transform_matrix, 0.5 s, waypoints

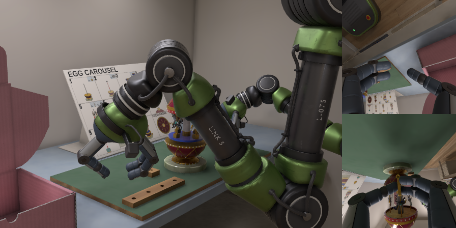R 496 -99 88, 6 81 -59, -100 7 0, 0, tips 0 -9 128, 12 8 130, -12 8 130. L 349 442 145, 28 -19 -94, 57 82 0, 30, tips 0 24 130, 12 -23 130, -12 -23 131. Base. Camera -168 923 422, 62 -75 -22, -77 -64 3
right matrix: -0.042 -0.997 0.058 0.496 -0.585 0.072 0.808 -0.099 -0.810 0.000 -0.586 0.088; gripper: 0.000; thumb: 0.000 -0.009 0.128; index: 0.012 0.008 0.130; middle: -0.012 0.008 0.130
left matrix: -0.772 0.570 0.281 0.349 0.535 0.822 -0.195 0.442 -0.342 0.000 -0.940 0.145; gripper: 0.030; thumb: 0.000 0.024 0.130; index: 0.012 -0.023 0.130; middle: -0.012 -0.023 0.131
base: 0.000 0.000 0.000

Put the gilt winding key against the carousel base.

right matrix: -0.042 -0.997 0.057 0.496 -0.586 0.071 0.807 -0.093 -0.809 0.001 -0.587 0.077; gripper: 0.001; thumb: 0.000 0.001 0.123; index: 0.012 0.000 0.125; middle: -0.012 -0.001 0.125
left matrix: -0.770 0.570 0.286 0.349 0.538 0.822 -0.188 0.442 -0.342 0.009 -0.940 0.145; gripper: 0.031
